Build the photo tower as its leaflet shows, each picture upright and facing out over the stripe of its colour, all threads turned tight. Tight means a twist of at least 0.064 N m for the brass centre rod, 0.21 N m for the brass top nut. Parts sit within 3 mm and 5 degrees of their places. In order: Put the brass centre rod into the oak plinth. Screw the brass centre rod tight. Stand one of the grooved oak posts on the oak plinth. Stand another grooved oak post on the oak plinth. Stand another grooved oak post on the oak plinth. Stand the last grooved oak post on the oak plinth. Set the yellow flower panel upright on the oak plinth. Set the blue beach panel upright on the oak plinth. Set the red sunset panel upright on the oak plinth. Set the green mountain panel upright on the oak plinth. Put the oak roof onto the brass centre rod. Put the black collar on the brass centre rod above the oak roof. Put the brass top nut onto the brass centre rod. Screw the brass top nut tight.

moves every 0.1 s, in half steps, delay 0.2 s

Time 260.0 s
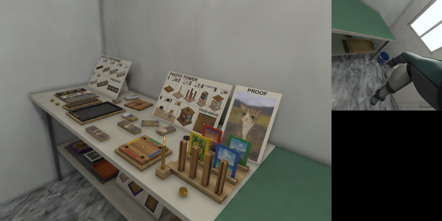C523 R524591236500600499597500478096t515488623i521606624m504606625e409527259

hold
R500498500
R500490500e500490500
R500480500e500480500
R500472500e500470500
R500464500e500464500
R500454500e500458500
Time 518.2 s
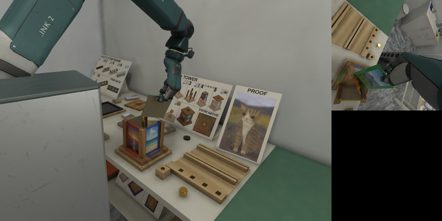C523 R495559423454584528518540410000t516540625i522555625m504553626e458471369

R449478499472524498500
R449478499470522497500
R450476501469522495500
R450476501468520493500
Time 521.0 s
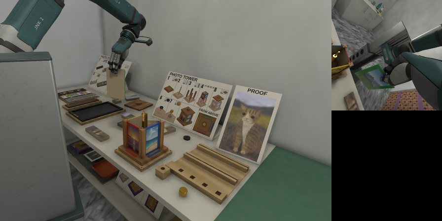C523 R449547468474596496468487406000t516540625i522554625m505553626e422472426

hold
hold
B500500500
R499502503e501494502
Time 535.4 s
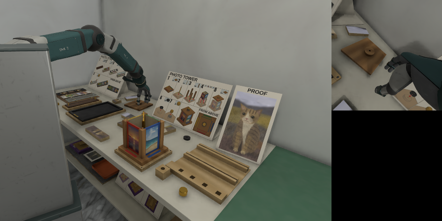C523 R470616556493600498550505586059t515510624i521583626m504583625e428519462

R497502509503494495500
hold
hold
hold
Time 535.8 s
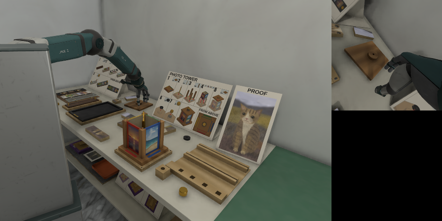C523 R469617559500600500543500590059t515510624i521583626m504583625e427521462

B504500499
B516500498
B532500495
B545500493
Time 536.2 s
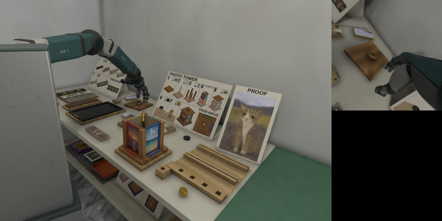C523 R469617561500600500543500590059t515510624i521583626m504583625e426521465

B552500492
B552500492
B545500492
B531500494
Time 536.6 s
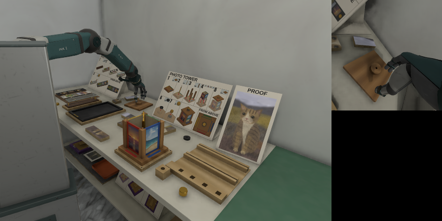C523 R462617578500600500545500589059t515510624i521583626m504583625e418521482

B515500497
hold
hold
hold
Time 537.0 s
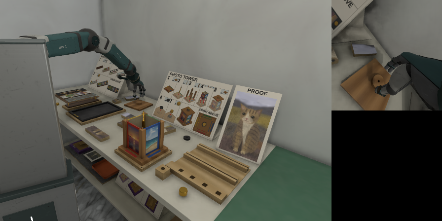C523 R461617584500600500546500589059t515510624i521583626m504583625e415521489

hold
hold
hold
R500512500
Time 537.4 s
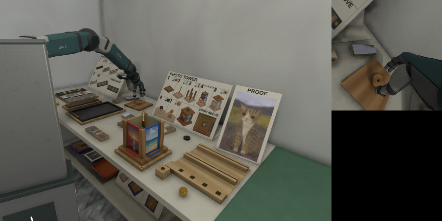C523 R460617584500600500546500589059t515510624i521583626m504583625e415521489

R500526500
R501536497
R501536497
R501532497
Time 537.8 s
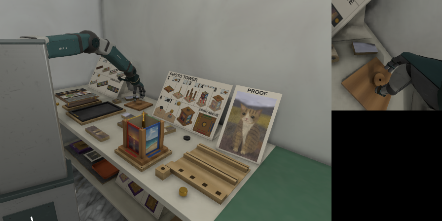C523 R461623584500600500546500589059t515510624i521583626m504583625e416524489

R502526499
R499516498
R500506500
R500500500
